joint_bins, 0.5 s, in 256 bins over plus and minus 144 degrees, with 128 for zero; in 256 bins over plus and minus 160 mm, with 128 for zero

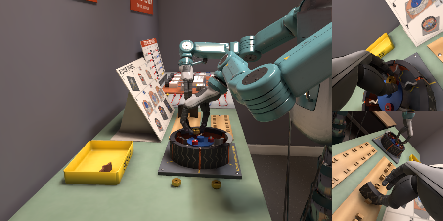R joints 51 46 -34 64 92 -91 -86, 494 -358 93, 0 0 -100, 1 100 0, 24, tips 15 27 125, 24 66 125, 7 66 125. L joints 60 14 -82 105 18 -102 93, 448 23 79, 0 1 -100, -97 -24 0, 19, tips 15 -29 125, 24 -63 126, 6 -63 126. Torso joints 341. Base. Camera 421 888 387, 13 -95 -27, -99 -13 -2

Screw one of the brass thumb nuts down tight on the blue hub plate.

128 128 128 128 128 128 128 63 128 128 128 128 128 128 128 128 128 138 142 121 129 149 168 82 5 129 116 123 127 132 126 128 133 125 128 128 128 128
